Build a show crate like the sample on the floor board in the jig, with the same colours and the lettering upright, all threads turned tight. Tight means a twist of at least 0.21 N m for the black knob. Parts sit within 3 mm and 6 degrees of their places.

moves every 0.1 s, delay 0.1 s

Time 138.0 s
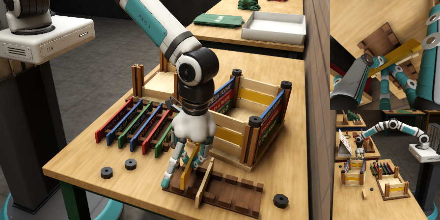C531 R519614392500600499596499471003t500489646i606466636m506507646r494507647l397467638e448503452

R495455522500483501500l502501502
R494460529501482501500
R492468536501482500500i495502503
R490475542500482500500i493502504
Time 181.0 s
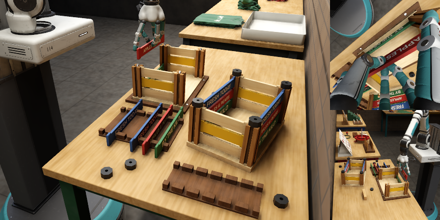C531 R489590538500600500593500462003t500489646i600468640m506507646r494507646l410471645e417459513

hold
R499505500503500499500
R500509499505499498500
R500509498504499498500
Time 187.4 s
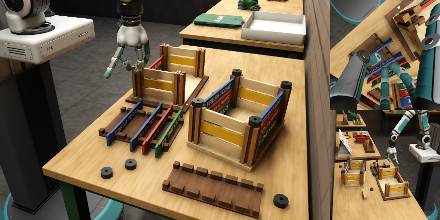C531 R474595476500600502593500464020t500482646i609465633m511515647r490514647l388464630e410456496

R490527461498500500500
R494536474498500500500
R497539487
R499532495
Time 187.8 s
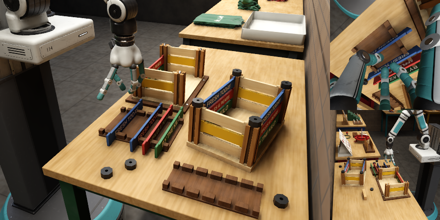C531 R472612464500600501594500465020t500482646i609465633m511515647r490514647l388464630e422461487

R499520498
R499508500
hold
R499500500
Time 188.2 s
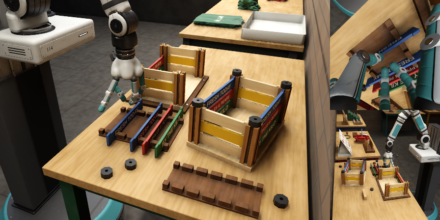C531 R472615464500600500594500465020t500482646i609465633m511515647r490514647l388464630e426464485

hold
hold
hold
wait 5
R497505496
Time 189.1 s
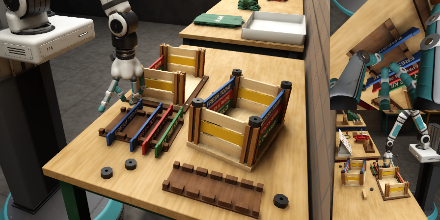C531 R472615464500600500594500465020t500482646i609465633m511515647r490514647l388464630e426464485

R495512491
R494518487
R494521486
R495521491
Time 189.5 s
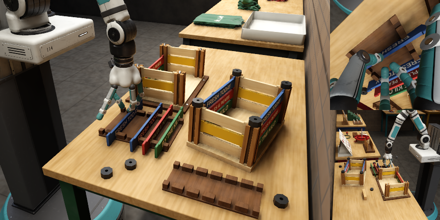C531 R470623459500600500594500465020t500482646i609465633m511515647r490514647l388464630e431468480

R497518496t500501500i504498496m499499500r501498500
R498514499t500505500m497496500r503496500
R499510500
Rt500505500m497496500r504495500
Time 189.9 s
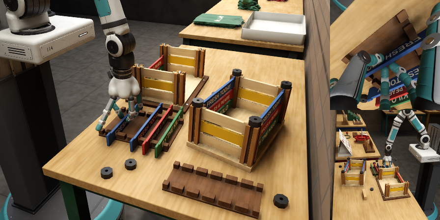C531 R470630459500600500594500465013t500486647i610464632m509512647r491512647l388464630e436472476

Rt500505500m497496500r504495500
R499499500t500505500m497496500r504495499
Rt500500499m496495500r501499499
R499498499t500504497m497496497r504495496
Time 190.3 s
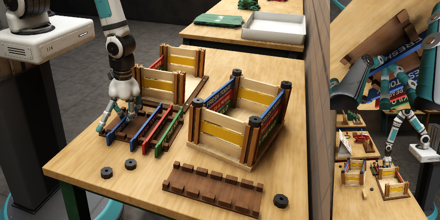C531 R470630459500600500594500465008t500488647i610464632m507509648r493509648l388464630e436473476

R499491499t500513492i500501500m493490492r509488492l501500501
R499480500t500522486i497501503m489485487r513483487l504501504
R499465502t500524484i494502505m487484486r514481485l507502506
R499453504i494502505l507502506
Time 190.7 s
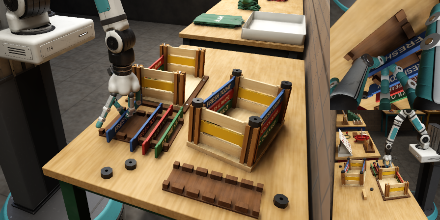C531 R470621459500600500594500465004t500490646i607465635m506508647r495508647l391465633e430467480

R501448508t500522485i494502504l506502505
R502448513i495502504l506502504
R505451520l505502503
R507456527i495502503r513481484l503501502
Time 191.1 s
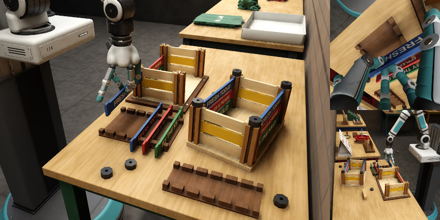C531 R471599465501600500594499465004t500490646i601467639m506508647r495508647l399467639e412457491

R508464536i498500501l506502503
R510472543501501500500l507502504
R511482548i498501501l506502503
R512490550i497501502r513480484l506502503
